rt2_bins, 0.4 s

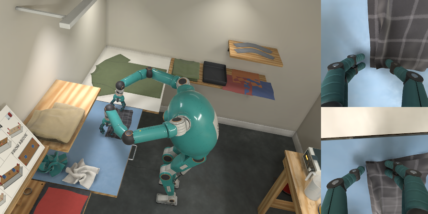R 573 -140 822, 5 0 -100, -100 0 -5, 46, tips 0 -31 146, 12 32 148, -12 31 147. L 574 150 824, 6 0 -100, -100 1 -6, 46, tips 0 34 146, 12 -30 147, -12 -29 147. Base. Camera 168 1560 2351, 3 -77 -64, -98 -14 13

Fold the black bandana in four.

0 132 129 130 128 128 128 134 128 127 128 128 129 128 128 129 128 131 128 129 128 128 128 134 128 129 127 128 128 128 128 126 128 128 128 128
